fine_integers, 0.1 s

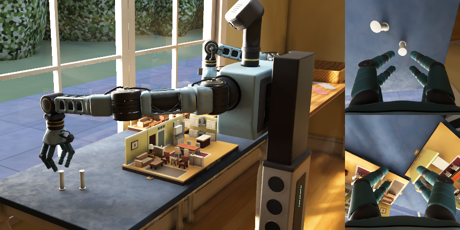R 401 -360 200, 0 0 -100, -50 86 0, 57, tips 19 -36 131, 19 37 131, -19 36 131, -19 -36 131. L 565 445 77, 0 0 -100, 14 99 0, 31, tips 19 23 132, 19 -23 131, -19 -23 131, -19 24 131. Base. Camera -562 1486 671, 51 -82 -27, -84 -54 1
40128,-36007,20042,-8169,30289,30,5662,1857,-3628,13121,1857,3654,13102,-1857,3629,13084,-1857,-3609,13094,56501,44539,7715,-2248,-31310,11,3071,1868,2344,13164,1857,-2348,13131,-1857,-2347,13083,-1857,2372,13132,0,0,0

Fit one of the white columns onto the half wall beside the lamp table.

40136,-36006,20038,-8169,30284,32,5690,1857,-3620,13114,1857,3619,13144,-1857,3666,13086,-1857,-3644,13096,56619,44554,6746,-2258,-31312,6,3061,1868,2415,13105,1857,-2373,13056,-1857,-2321,13126,-1857,2394,13057,1,-2,0
